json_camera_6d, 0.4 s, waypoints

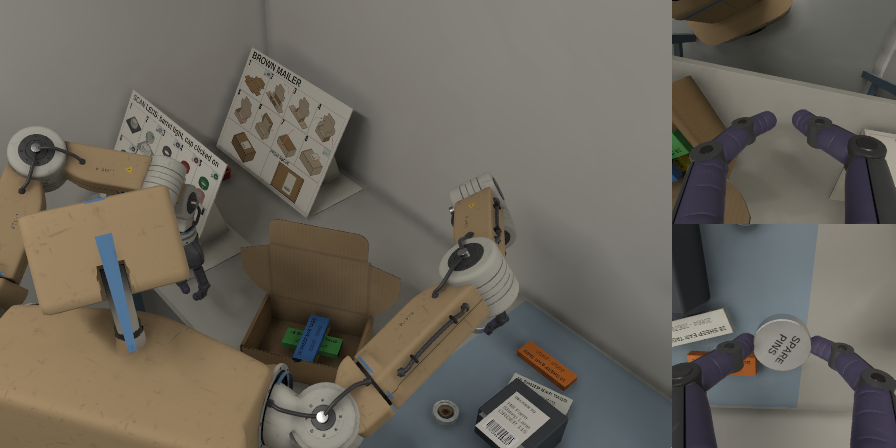R 270 182 1396, 0 76 65, -64 -50 58, 42, tips 0 -31 146, 0 27 146. L -293 135 1467, 0 76 65, -81 -38 45, 12, tips 0 15 146, 0 -14 147. Base. Camera 1983, 0 -76 -65
{"right": {"position": [0.270, 0.182, 1.396], "rotation": [-0.764, 0.417, -0.492, -0.645, -0.497, 0.581], "gripper": 0.042, "thumb": [0.000, -0.031, 0.146], "index": [0.000, 0.027, 0.146]}, "left": {"position": [-0.293, 0.135, 1.467], "rotation": [-0.590, 0.520, -0.617, -0.807, -0.385, 0.448], "gripper": 0.012, "thumb": [0.000, 0.015, 0.146], "index": [0.000, -0.014, 0.147]}, "base": [0.000, 0.000, 0.000]}

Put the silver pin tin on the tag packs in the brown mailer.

{"right": {"position": [0.269, 0.182, 1.396], "rotation": [-0.764, 0.417, -0.492, -0.645, -0.494, 0.583], "gripper": 0.027, "thumb": [0.000, -0.018, 0.143], "index": [0.000, 0.009, 0.141]}, "left": {"position": [-0.294, 0.135, 1.467], "rotation": [-0.590, 0.521, -0.617, -0.807, -0.384, 0.448], "gripper": 0.013, "thumb": [0.000, 0.016, 0.146], "index": [0.000, -0.014, 0.146]}, "base": [-0.024, -0.020, -0.040]}
